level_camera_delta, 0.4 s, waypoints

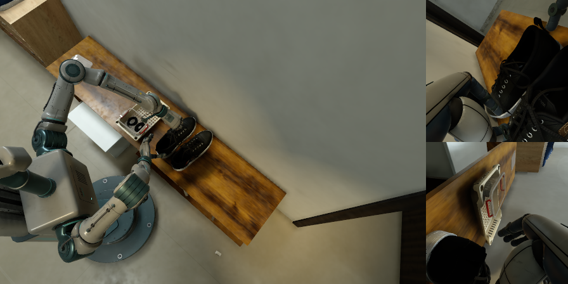R -244 1319 464, 60 61 52, -65 0 76, 93, tips 15 -10 122, 21 103 119, 4 105 123, -13 105 119, -28 102 98. L -147 1308 576, 17 96 22, -78 0 63, 1, tips 15 -33 122, 16 -62 122, 6 -36 87, -9 -31 78, -18 -32 70. Camera 1849, 3 94 35, 100 -4 0

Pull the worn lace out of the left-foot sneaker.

R500514500r500500500 L500514500500500500499t500500499i499500500m500500500r500500500l500500500
